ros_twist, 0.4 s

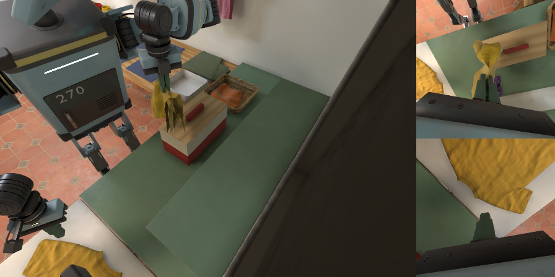R 454 -305 169, 13 -5 -99, -38 -93 -1, 0. L 383 171 396, 0 -1 -100, 35 94 -1, 3. Base. Camera 872 -122 817, -44 45 -78, 70 71 1

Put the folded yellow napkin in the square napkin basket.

right_twist: {linear: {x: 0.000, y: 0.000, z: 0.000}, angular: {x: 0.00, y: 0.00, z: 0.00}}
right_gripper: {position: 0.000}
left_twist: {linear: {x: 0.004, y: 0.177, z: 0.002}, angular: {x: 0.01, y: -0.01, z: -0.38}}
left_gripper: {position: 0.005}
cmd_vel: {linear: {x: 0.000, y: 0.000}, angular: {z: 0.000}}
